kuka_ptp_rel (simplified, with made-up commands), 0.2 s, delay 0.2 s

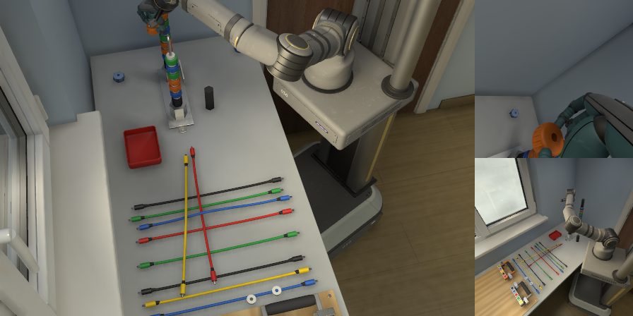R joints -25 68 -103 96 60 63 4, 415 -321 358, -7 -1 -100, 17 -99 0, 17, tips 14 18 91, 14 59 92, 5 38 53. Torso joints 576. Base. Camera 915 683 1344, -35 -45 -82, -79 61 0

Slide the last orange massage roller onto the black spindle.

PTP_REL {A1 -1.26, A2 -0.01, A3 -0.02, A4 1.94, A5 0.71, A6 -0.87, A7 -1.48}
GRIP(2.3)
